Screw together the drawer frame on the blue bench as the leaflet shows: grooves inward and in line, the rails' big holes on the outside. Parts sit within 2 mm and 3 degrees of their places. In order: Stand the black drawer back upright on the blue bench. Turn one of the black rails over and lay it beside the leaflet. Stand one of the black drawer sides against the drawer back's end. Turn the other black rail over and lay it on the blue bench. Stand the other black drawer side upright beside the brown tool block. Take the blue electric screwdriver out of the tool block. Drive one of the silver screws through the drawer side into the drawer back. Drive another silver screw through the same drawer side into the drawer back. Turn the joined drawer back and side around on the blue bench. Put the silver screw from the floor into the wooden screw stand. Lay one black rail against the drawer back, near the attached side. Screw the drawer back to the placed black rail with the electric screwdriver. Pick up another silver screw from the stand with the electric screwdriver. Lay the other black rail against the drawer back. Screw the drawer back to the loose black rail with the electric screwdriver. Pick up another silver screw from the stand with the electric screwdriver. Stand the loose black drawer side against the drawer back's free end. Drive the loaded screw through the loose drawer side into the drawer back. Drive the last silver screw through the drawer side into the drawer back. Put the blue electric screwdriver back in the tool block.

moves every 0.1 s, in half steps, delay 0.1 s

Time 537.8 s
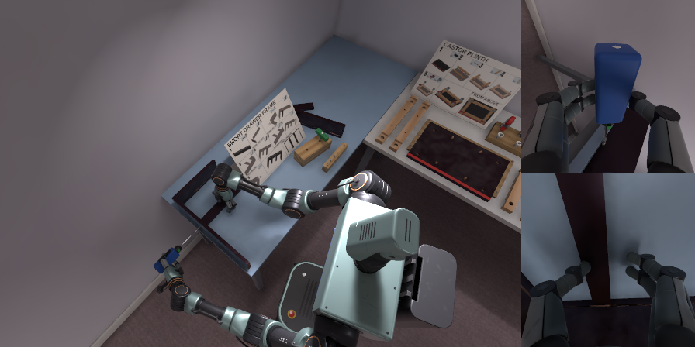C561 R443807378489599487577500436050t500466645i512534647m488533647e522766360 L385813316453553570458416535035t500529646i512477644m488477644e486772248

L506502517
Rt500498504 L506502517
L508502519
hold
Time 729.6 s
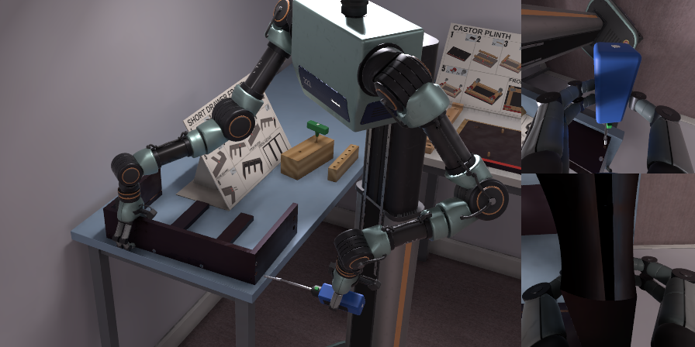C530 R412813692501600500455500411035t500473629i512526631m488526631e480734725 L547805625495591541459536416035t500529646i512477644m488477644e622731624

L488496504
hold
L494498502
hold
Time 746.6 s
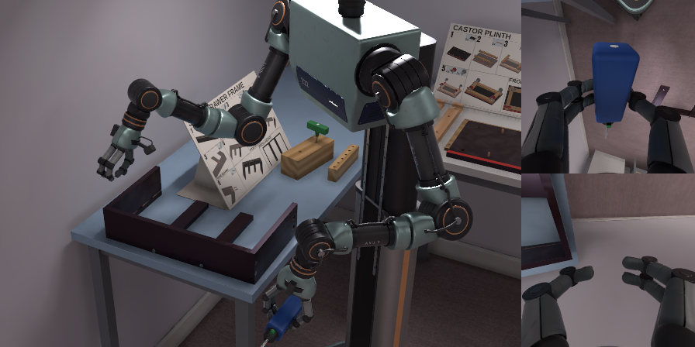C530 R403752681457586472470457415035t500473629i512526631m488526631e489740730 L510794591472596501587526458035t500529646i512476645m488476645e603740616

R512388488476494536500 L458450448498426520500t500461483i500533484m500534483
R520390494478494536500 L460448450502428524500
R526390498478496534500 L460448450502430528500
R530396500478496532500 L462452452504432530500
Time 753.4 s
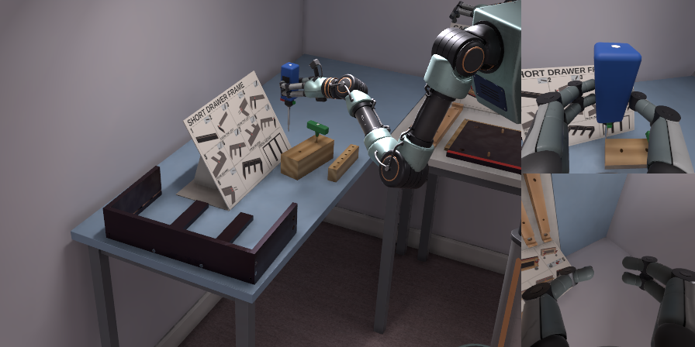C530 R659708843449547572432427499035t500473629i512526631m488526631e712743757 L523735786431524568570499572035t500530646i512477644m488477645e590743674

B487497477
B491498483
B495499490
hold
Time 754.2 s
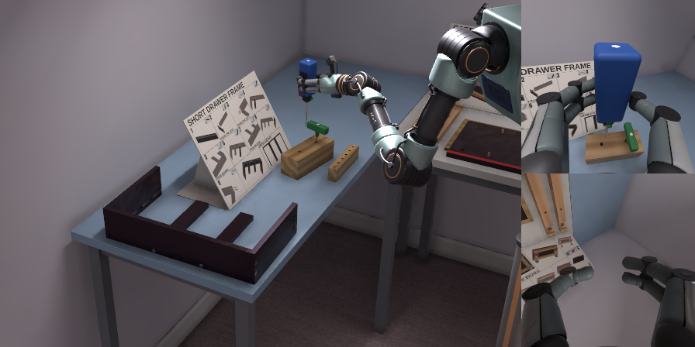C530 R675709839455547576432427504035t500473629i512526631m488526631e721743749 L534735793436524573575499566035t500530646i512477644m488477645e592743677

hold
R504504498e500506502 L504502498e500506504
R502520498e500520502 L502518498e500522504
R502538500e500536500 L500536498e500538502
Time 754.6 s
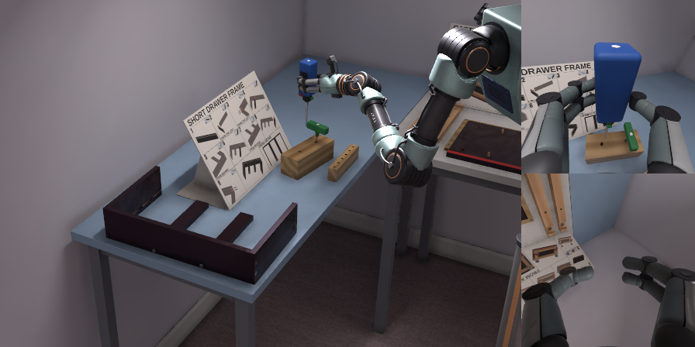C530 R675709839455547576432427504035t500473629i512526631m488526631e721744749 L535735793436524573575499566035t500530646i512477644m488477645e592744676

R502546498e500544498 L502546498e502544502
R502548498e500546496 L502548498e504546502
R502542498e498544500 L504540498e502544502
R502528498e496538510 L502526498e496540504
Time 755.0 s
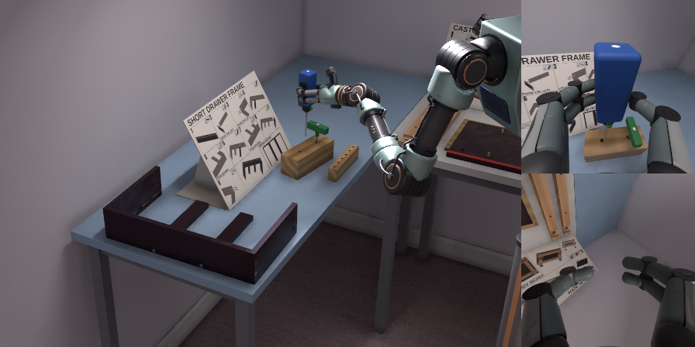C530 R675718839455547576432427504035t500473629i512526631m488526631e721752748 L534745793436524573575499566035t500530646i512477644m488477645e593752676

R502512498 L502510498
R502500498
hold
hold
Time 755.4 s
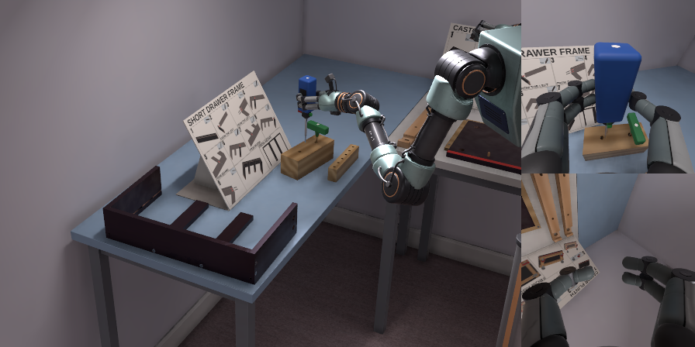C530 R675722839455547576432427504035t500473629i512526631m488526631e720757749 L534749793436524573575499566035t500530646i512477644m488477645e592757676

hold
L498502498
L494506500
L488514502
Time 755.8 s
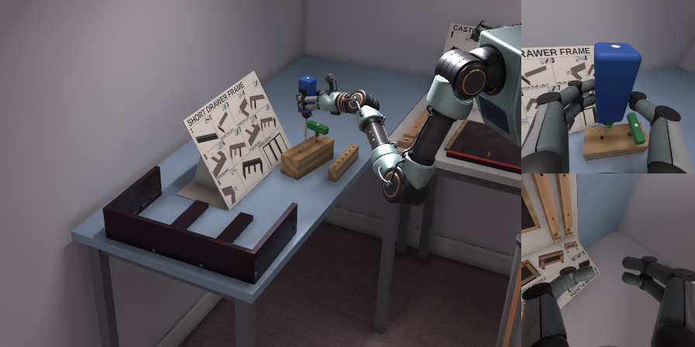C530 R675722839455547576432427504035t500473629i512526631m488526631e721757749 L534749793436524573575499566035t500530646i512477644m488477645e592757676

L486520504500502500500
L488522502
L490520500
L496514498
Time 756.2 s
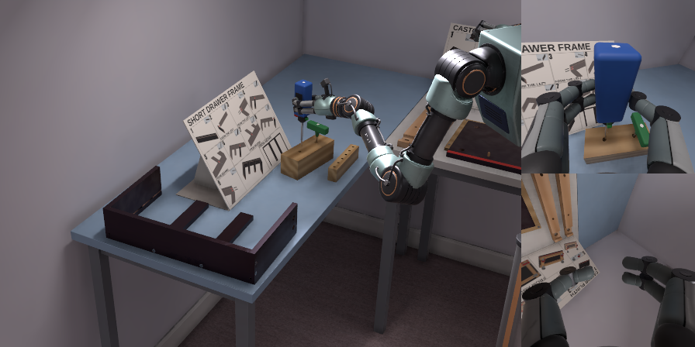C530 R675722839455547576432427504035t500473629i512526631m488526631e721757749 L531753794437524574576499565035t500530646i512477644m488477645e591756676

L500508498
L504502498
hold
hold
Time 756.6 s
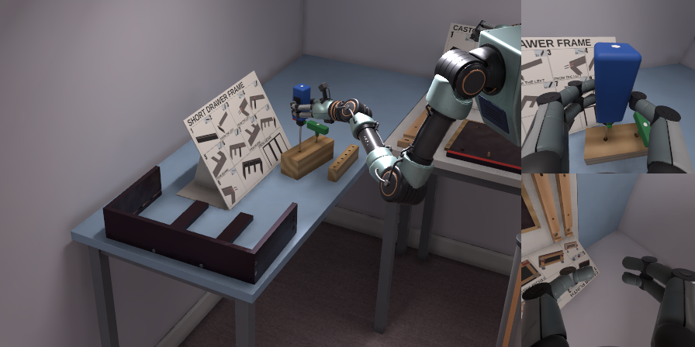C530 R675722839455547576432427504035t500473629i512526631m488526631e721757749 L530756794437524574576499565035t500530646i512477644m488477645e591756676

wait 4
L502498498
L502504498
L502510498
L502514498
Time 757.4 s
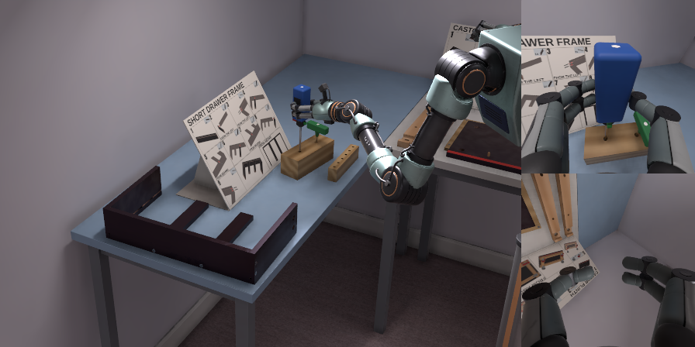C530 R675722839455547576432427504035t500473629i512526631m488526631e721757749 L530757794437524574576499565035t500530646i512477644m488477645e591757676

L502516498
L502518498
L502524498
L502526498
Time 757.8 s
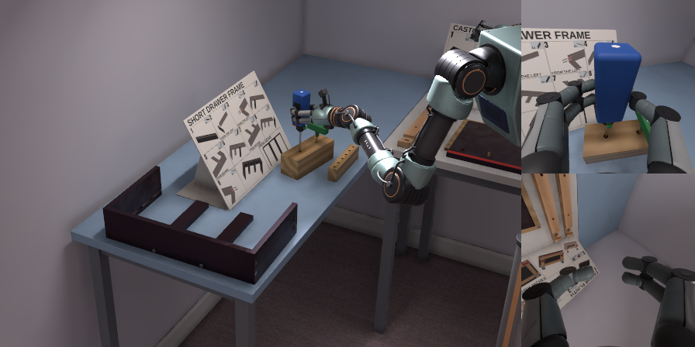C530 R675722839455547576432427504035t500473629i512526631m488526631e721757749 L530761794437524574576499565035t500530646i512477644m488477645e593757676

L502532498
L502534498
L502534498
L502528498
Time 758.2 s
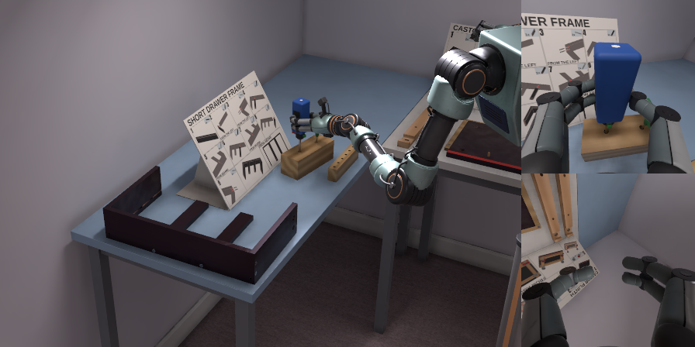C530 R675722839455547576432427504035t500473629i512526631m488526631e721757749 L530769794437524574576499565035t500530646i512477644m488477645e595758676

L504520498
L504512498
L502504498
hold
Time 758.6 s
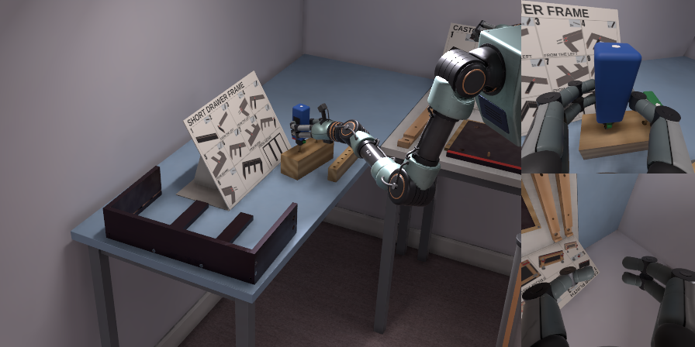C530 R675722839455547576432427504035t500473629i512526631m488526631e721757749 L530773794437524574576500565035t500530646i512477644m488477645e596758677

L502496498
hold
Rt500496500i500504500m500504500 Lt500468488i500525489m500526489
Rt500491504i500512508m500512508 Lt500488497i500509497m500509497
Rt500488511i500517514m500517514 Lt500501500i500499500m500499500
Rt500487514 Lt500502500i500498500m500498500
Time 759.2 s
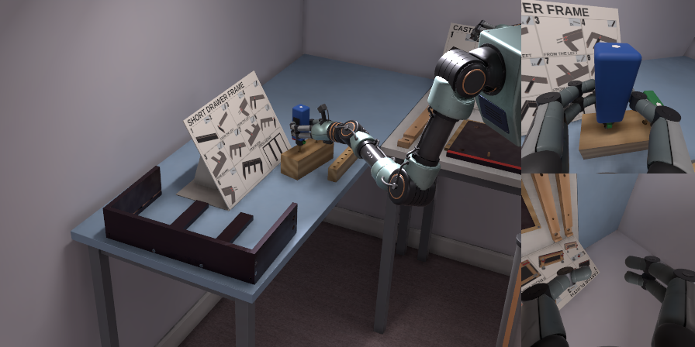C530 R675722839455547576432427504048t500468631i512533635m488533635e721757749 L530774794437524574576499565037t500530646i512476645m488477645e596758677

Ri500507507m500507507 Lt500503500i500497500m500497500
Lt500503500i500497500m500497500
Lt500511499i500487501m500486501
Lt500512499i500484501m500483501
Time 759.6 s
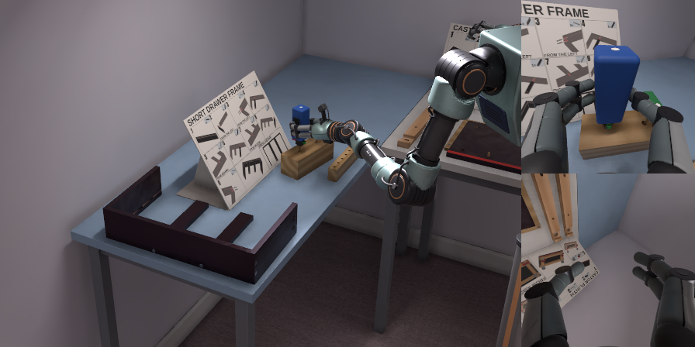C530 R675722839455547576432427504070t500457645i512543645m488543645e721757749 L530773794437524574576499565044t500534646i512473645m488473645e596758677

Rt500499499 Li500486501m500485501
Rt500499500 Li500492501
Li500496501
hold
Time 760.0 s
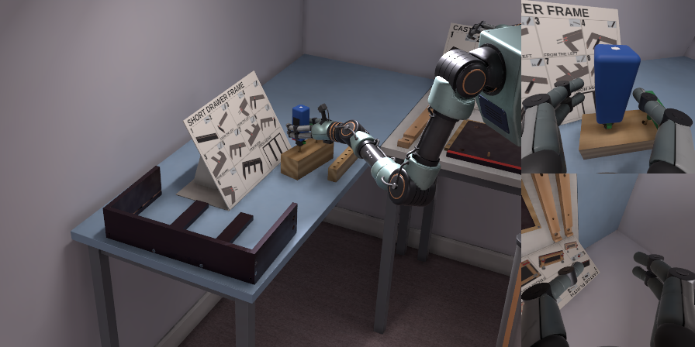C530 R675722839455547576432427504070t500456644i512543645m488543645e721757749 L530773794437524574576499565072t500545645i512457647m488457646e596758677

L502498496i500499500
L508496490
L516492480
L528488466
L538484456
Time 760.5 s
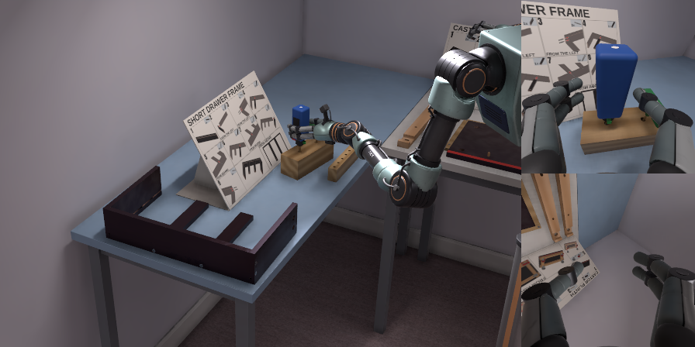C530 R675722839455547576432427504070t500456644i512543645m488543645e721757749 L532773792437524574576499565072t500545645i512456647m488457646e597758675

L546480448
Rt500496501i500504501m500504501 L550478442t500504500i500496500m500495500
Rt500493501i500507501m500507501 L550480440t500506500i500493500m500493500
L548480442
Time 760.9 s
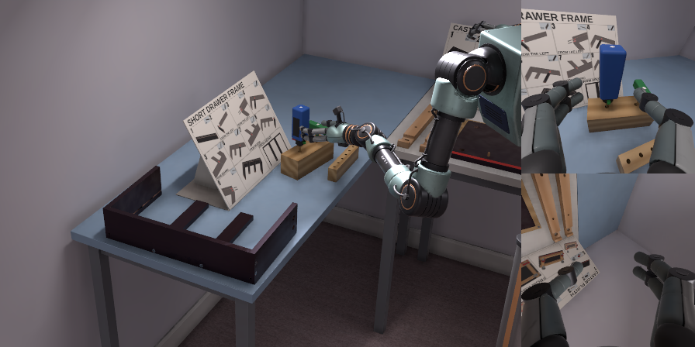C530 R675722839455547576432427504074t500454645i512545646m488545646e721757749 L542769781437524574576499565075t500547645i512455647m488455646e601758663

R502498498 L542482452
L534486460
L522490474t500501500
L514494484
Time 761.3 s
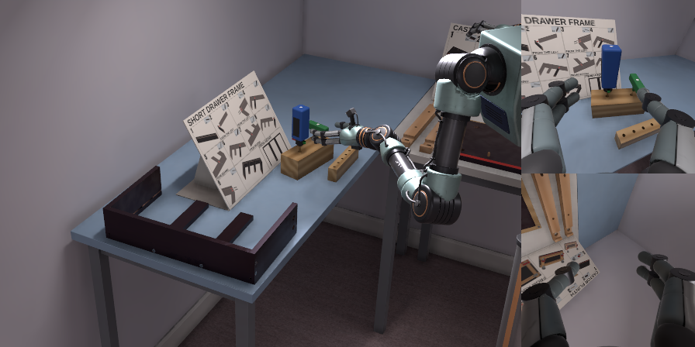C530 R675722839455547576432427504084t500449645i512550646m488550646e721757749 L550766771437524574576499565084t500551645i512450647m488450646e607756652

L506496494
hold
hold
hold
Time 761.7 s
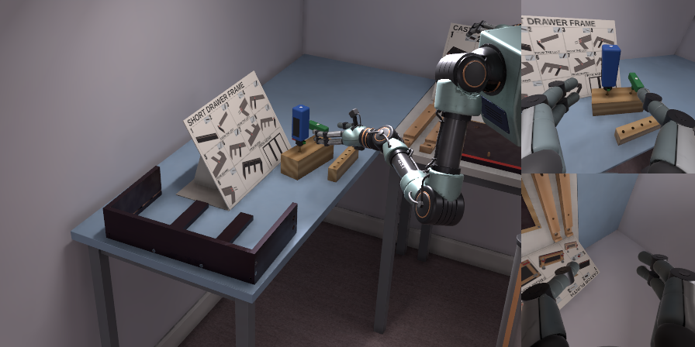C530 R675722839455547576432427504084t500449645i512550646m488550646e721757749 L551766770437524574576499565085t500551645i512450647m488450646e608755650

hold
L500498498
hold
hold
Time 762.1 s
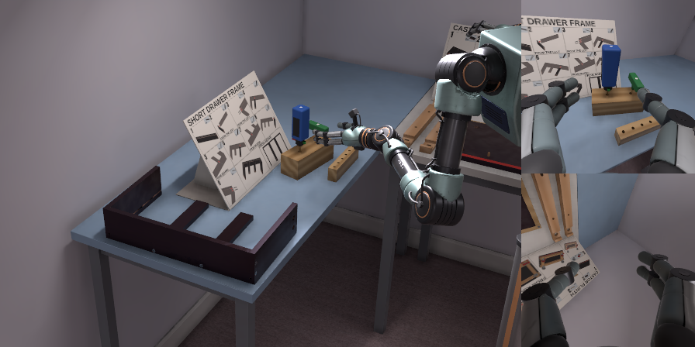C530 R675722839455547576432427504084t500449645i512550646m488550646e721757749 L551766770437524574576499565085t500551645i512450647m488450646e608755650

hold
hold
hold
hold
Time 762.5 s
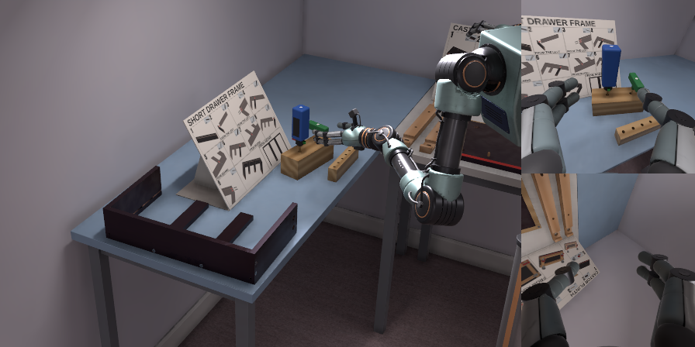C530 R675722839455547576432427504084t500449645i512550646m488550646e721757749 L551766770437524574576499565085t500551645i512450647m488450646e608755650

done
